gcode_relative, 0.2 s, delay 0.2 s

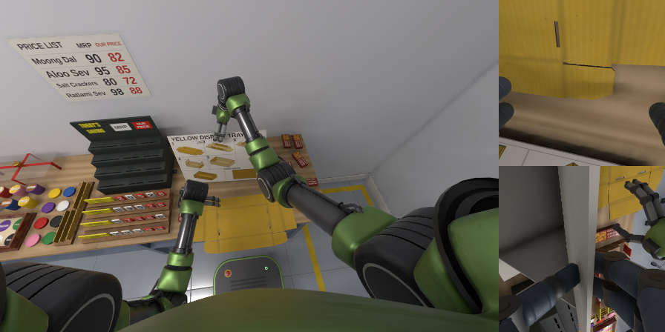R 631 65 295, -37 35 -86, -92 0 40, 0, tips 0 -8 144, 12 6 145, -12 6 146. L 421 162 84, 14 -24 -96, 10 97 -23, 114, tips 0 66 146, 12 -65 147, -12 -65 147. Base. Camera 103 -7 903, 52 -6 -85, -12 -99 0

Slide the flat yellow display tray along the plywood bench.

T1 G91 G1 X10.7 Y-0.3 Z-7.9
T2 G91 G1 X0.0 Y0.0 Z0.0 A0.0 B0.0 C0.0 S76.8
T2 M100 (thumb) 0.0 -8.2 0.0
T2 M100 (index) 0.0 8.7 -0.1
T2 M100 (middle) 0.0 10.4 0.0
